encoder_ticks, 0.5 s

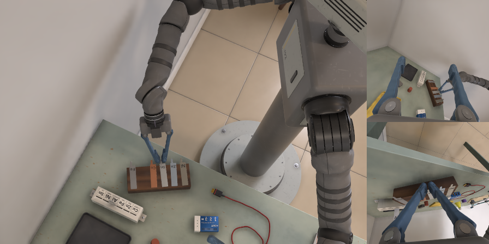R joints 76 6 -97 78 -96 57 -45, 484 193 844, -12 56 -82, -99 -9 9, 4. L joints -19 35 69 114 -96 84 -44, 383 567 1130, 93 -36 -7, -31 -86 40, 124. Camera 507 653 2315, -6 -37 -93, -100 2 6
2909,2118,941,2933,952,2701,1535,4,1833,2445,2828,3341,954,3008,1544,124

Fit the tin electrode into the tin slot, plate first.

2939,2146,980,2990,913,2690,1925,0,1833,2445,2828,3341,954,3008,1544,124
